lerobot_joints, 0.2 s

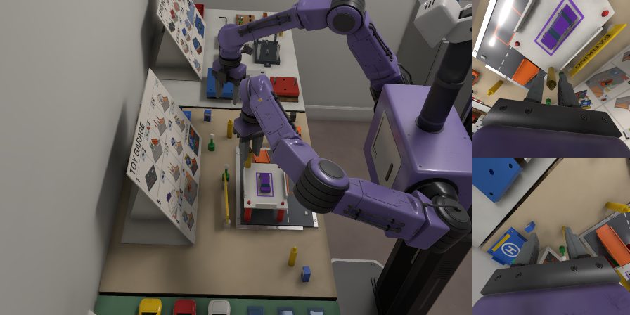R joints 147 -1 -16 90 30 -70 -61, 539 -339 123, 0 0 -100, -88 48 0, 52. L joints 110 4 82 79 -37 -106 47, 471 -77 129, 1 0 -100, 86 51 1, 29. Torso joints 633. Base. Camera 549 908 1058, -3 -72 -69, -100 -1 6
{"right_j1.pos": 147.4, "right_j2.pos": -0.8, "right_j3.pos": -15.7, "right_j4.pos": 89.7, "right_j5.pos": 30.1, "right_j6.pos": -69.6, "right_j7.pos": -60.6, "right_grip.pos": 55, "left_j1.pos": 109.5, "left_j2.pos": 3.8, "left_j3.pos": 81.9, "left_j4.pos": 78.7, "left_j5.pos": -36.6, "left_j6.pos": -105.5, "left_j7.pos": 47.4, "left_grip.pos": 31, "t1.pos": 633.1, "forward.pos": 0.0, "left.pos": 0.0, "turn_left.pos": 0.0}

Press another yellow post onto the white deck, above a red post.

{"right_j1.pos": 147.5, "right_j2.pos": -0.9, "right_j3.pos": -15.7, "right_j4.pos": 89.8, "right_j5.pos": 30.1, "right_j6.pos": -69.5, "right_j7.pos": -60.6, "right_grip.pos": 55, "left_j1.pos": 112.2, "left_j2.pos": 8.4, "left_j3.pos": 83.5, "left_j4.pos": 83.2, "left_j5.pos": -33.5, "left_j6.pos": -108.4, "left_j7.pos": 46.8, "left_grip.pos": 38, "t1.pos": 633.4, "forward.pos": -0.1, "left.pos": 0.0, "turn_left.pos": 0.0}
